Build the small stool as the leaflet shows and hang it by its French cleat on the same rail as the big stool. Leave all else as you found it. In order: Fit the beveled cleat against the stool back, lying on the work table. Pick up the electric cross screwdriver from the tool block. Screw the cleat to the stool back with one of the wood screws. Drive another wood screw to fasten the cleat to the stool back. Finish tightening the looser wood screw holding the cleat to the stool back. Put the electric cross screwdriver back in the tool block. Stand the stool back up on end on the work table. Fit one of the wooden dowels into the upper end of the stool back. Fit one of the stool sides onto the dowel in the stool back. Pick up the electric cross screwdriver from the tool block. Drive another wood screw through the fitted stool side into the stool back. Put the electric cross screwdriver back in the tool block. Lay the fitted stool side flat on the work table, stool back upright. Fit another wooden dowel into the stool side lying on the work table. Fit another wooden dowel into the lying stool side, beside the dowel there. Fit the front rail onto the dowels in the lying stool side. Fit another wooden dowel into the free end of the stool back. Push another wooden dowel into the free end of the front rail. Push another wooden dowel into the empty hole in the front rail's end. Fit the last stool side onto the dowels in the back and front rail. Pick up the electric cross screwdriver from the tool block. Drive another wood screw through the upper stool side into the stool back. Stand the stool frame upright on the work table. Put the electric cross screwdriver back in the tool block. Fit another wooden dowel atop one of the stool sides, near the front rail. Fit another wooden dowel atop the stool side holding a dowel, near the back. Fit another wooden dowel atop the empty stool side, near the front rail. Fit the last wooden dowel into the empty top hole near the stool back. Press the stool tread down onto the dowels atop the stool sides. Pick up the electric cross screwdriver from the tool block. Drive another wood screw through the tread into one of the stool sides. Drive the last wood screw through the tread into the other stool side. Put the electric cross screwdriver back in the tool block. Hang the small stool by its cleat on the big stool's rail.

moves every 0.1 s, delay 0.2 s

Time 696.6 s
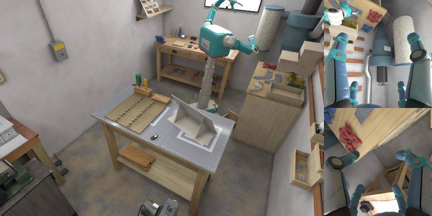C539 R811747856545588517417534545090t500448624i551500623m500552623r448500623e773718778 L743625910574567499453552572126t500573623i573500623m500427623r427500623e684633964

hold
hold
hold
hold
hold
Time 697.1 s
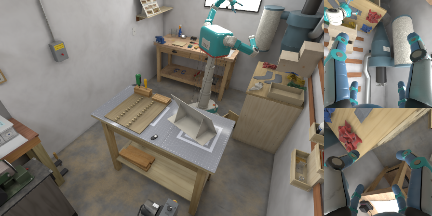C539 R812747857544588517417533544090t500448624i551500623m500552623r448500623e774718779 L743625910574568500453552571126t500573623i573500623m500427623r427500623e683633964

B500500500
hold
hold
hold
hold
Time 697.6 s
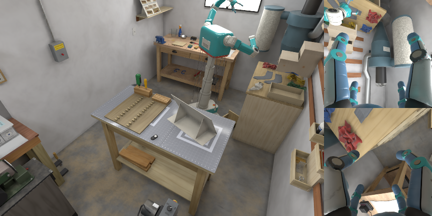C539 R812747857544588517417533544090t500448624i551500623m500552623r448500623e773718779 L744626911573568500453552571126t500573623i573500623m500427623r427500623e683633964

hold
B499500500
B496500501
B495500501
B495500501
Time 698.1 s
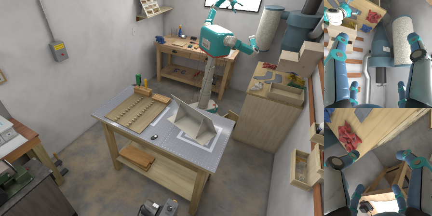C539 R812748857544588517417533544090t500448624i551500623m500552623r448500623e773718779 L744626911573568500452551571126t500573623i573500623m500427623r427500623e683633964

B500500500
B499500498
B489500493
B479500487
B471500482
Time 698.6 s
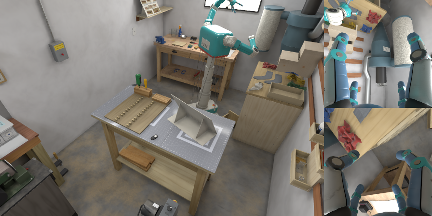C539 R811748856544588516416533544090t500448624i551500623m500552623r448500623e772718779 L743626910573568500452551571126t500573623i573500623m500427623r427500623e681633963

B463500477
R499498499 B456500470
L501500500 B449500465
R499499499 B442500461
L495497498 B437499457
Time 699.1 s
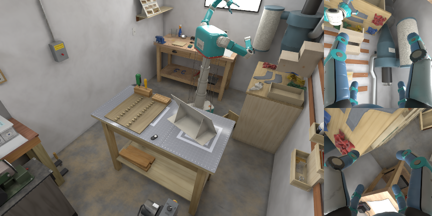C539 R793748841545588514420533549090t500448624i551500623m500552623r448500623e751718768 L728626900573568495457551574126t500573623i573500623m500427623r427500623e671633957

B434499452
B432499446
R501499499 B430500442
B430501438
L499499500 B431501438
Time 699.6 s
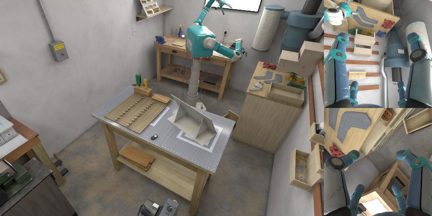C539 R758748819546588509426533558090t500448624i551500623m500552623r448500623e711718751 L700626884572568487466551579126t500573623i573500623m500427623r427500623e651633948

R499499501 B432500439
B436500441
B440500442
B445500445
B451499449
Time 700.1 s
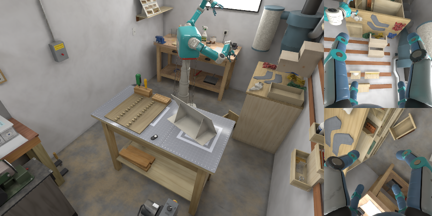C539 R720747797547588502434533567090t500448624i551500623m500552623r448500623e664718736 L672626869570568477477551583126t500573623i573500623m500427623r427500623e632633939

B459499453
B467498457
R502500500 B476498464
B485498470
B495497481
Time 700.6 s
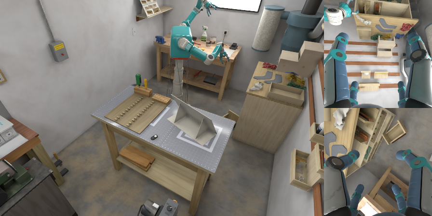C539 R695747785547588498441533573090t500448624i551500623m500552623r448500623e631718729 L654626862567568471484551584126t500573623i573500623m500427623r427500623e619633935

R502500501 L502500501 B504497496
R502500501 B513497514
B522497532
R501499501 L501499501 B531498551
L500499501 B539500568
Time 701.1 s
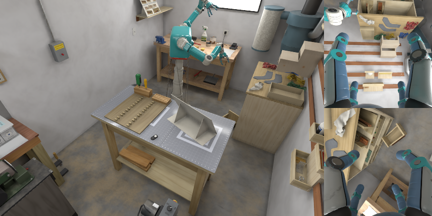C539 R696748780547588496444533576090t500448624i551500623m500552623r448500623e626718726 L658626858566568468488551585126t500573623i573500623m500427623r427500623e624634932

R501499502 L501499502 B546503578
R502500503 B553505583
B559508584
L500499501 B563510582
B567513577
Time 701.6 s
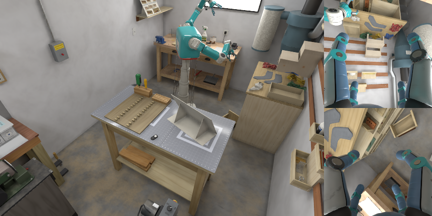C539 R727748809547588506429533562090t500448624i551500623m500552623r448500623e666718739 L673626877571568483470551580126t500573623i573500623m500427623r427500623e625634941

B569514567
L501500502 B569515560
B568516557
B566518554
B562520548
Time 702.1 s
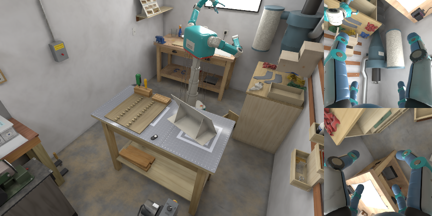C539 R761748865542588521412533534090t500448624i551500623m500552623r448500623e725718779 L687626911573568508445551566126t500573623i573500623m500427623r427500623e620634955

R499498500 B558521544
B552522538
B545524529
R498498498 B538525520
B529526511
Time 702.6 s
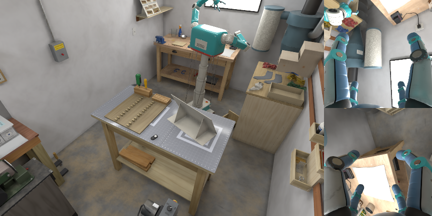C539 R777748914535588531406533512090t500448624i551500623m500552623r448500623e765718823 L694626940569568526430551550126t500573623i573500623m500427623r427500623e618634966

L498498497 B520527501
R498497497 B510528490
hold
hold
hold
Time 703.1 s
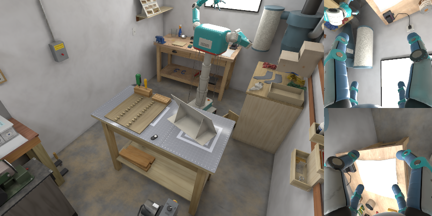C539 R782748932533588533406533504090t500448624i551500623m500552623r448500623e780718845 L697626952566568531427552544126t500573623i573500623m500427623r427500623e618633972

hold
hold
hold
hold
hold
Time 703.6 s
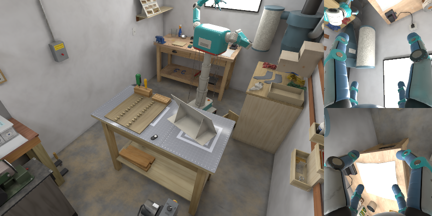C539 R783748929534588533406533507090t500448624i551500623m500552623r448500623e779718841 L699626951567568529428552546126t500573623i573500623m500427623r427500623e622634974

hold
hold
B500500499
B500500495
B496500493
